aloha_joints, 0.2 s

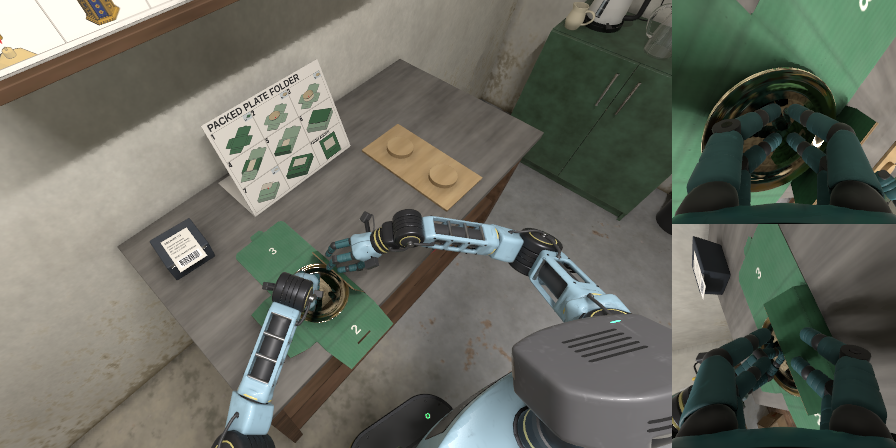R joints 57 32 -61 102 -117 58 -9, 539 19 902, 37 62 -69, -21 -67 -71, 30, tips 18 -21 131, 19 25 132, -19 16 131, -19 -23 131. L joints 46 37 -49 105 -126 83 10, 528 110 847, 32 -27 -91, 69 -58 42, 6, tips 19 11 131, 19 -11 131, -19 -10 131, -19 11 131. Torso joints 628. Base. Camera 146 249 1745, 48 -28 -83, -51 -86 0
[0.806, 0.642, -0.852, 1.835, -2.194, 1.448, 0.179, 0.05, 0.019, 0.011, 0.131, 0.019, -0.011, 0.131, -0.019, -0.010, 0.131, -0.019, 0.011, 0.131, 0.986, 0.554, -1.060, 1.778, -2.035, 1.016, -0.163, 0.26, 0.018, -0.021, 0.131, 0.019, 0.025, 0.132, -0.019, 0.016, 0.131, -0.019, -0.023, 0.131, 0.628, 0.000, 0.000, 0.000]

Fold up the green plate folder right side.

[0.793, 0.645, -0.860, 1.826, -2.198, 1.438, 0.172, 0.26, 0.019, 0.012, 0.131, 0.019, -0.033, 0.136, -0.019, -0.038, 0.136, -0.019, 0.011, 0.131, 1.007, 0.526, -1.115, 1.846, -2.206, 1.149, 0.076, 0.10, 0.018, -0.015, 0.131, 0.019, 0.012, 0.132, -0.019, 0.011, 0.131, -0.019, -0.011, 0.131, 0.627, 0.000, 0.000, 0.000]
